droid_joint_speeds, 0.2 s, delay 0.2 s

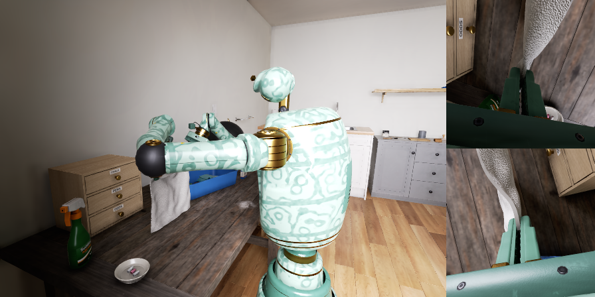R joints 69 19 -41 106 101 -118 13, 532 -25 269, 30 50 -82, 95 -7 31, 3. L joints 97 47 -78 108 114 -108 4, 535 202 245, 27 -6 -96, -96 2 -28, 5. Torso joints 279. Base. Camera -95 922 539, 42 -89 -19, -91 -42 0

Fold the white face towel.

[-0.25, 0.01, 0.03, 0.23, -0.14, -0.03, 0.05, 0.96, -0.15, 0.10, -0.03, 0.23, -0.19, 0.11, 0.08, 0.96, -0.003, 0.000, 0.000, 0.00]
